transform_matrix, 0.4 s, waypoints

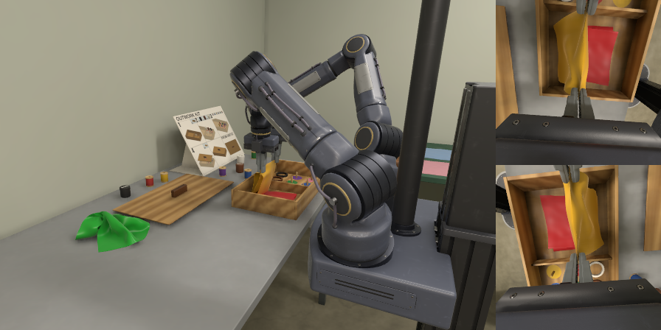R 430 -318 146, 0 17 -99, 100 0 0, 3. L 430 -188 147, 1 -8 -100, -100 1 -1, 3. Base. Camera -12 839 510, 41 -86 -30, -90 -44 1
right matrix: 0.004 1.000 0.001 0.430 0.985 -0.004 0.171 -0.318 0.171 0.000 -0.985 0.146; gripper: 0.003
left matrix: -0.007 -1.000 0.006 0.430 -0.997 0.007 -0.083 -0.188 0.083 -0.007 -0.997 0.147; gripper: 0.003
base: 0.000 0.000 0.000

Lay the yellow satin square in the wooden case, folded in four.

right matrix: 0.005 1.000 -0.001 0.366 0.985 -0.004 0.170 -0.318 0.170 -0.002 -0.985 0.087
left matrix: -0.008 -1.000 0.003 0.366 -0.997 0.007 -0.082 -0.187 0.082 -0.004 -0.997 0.088
